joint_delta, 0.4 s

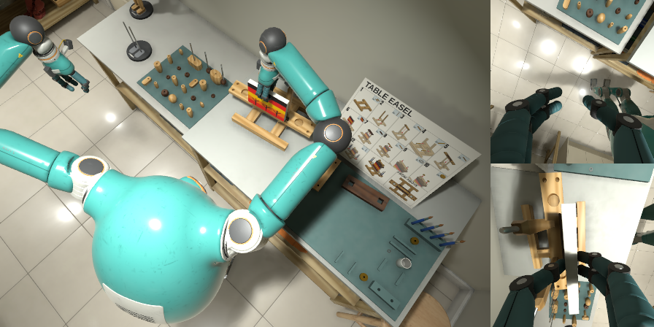R joints 124 57 -80 82 -72 97 68, 549 -147 245, 0 0 -100, -97 26 0, 11, tips 0 -15 145, 12 13 146, -12 13 146. L joints 81 121 -37 110 -59 104 -67, 341 441 301, 0 0 -100, 0 -100 0, 30, tips 0 25 146, 12 -23 147, -12 -23 147. Torso joints 417. Base. Camera -25 -278 1102, 33 13 -93, 32 -95 -2

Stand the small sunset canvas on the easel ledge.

R489468494420478495442489t500512495i500492496m500491497 L500501499500501499499499t500501500i500500500m500500500
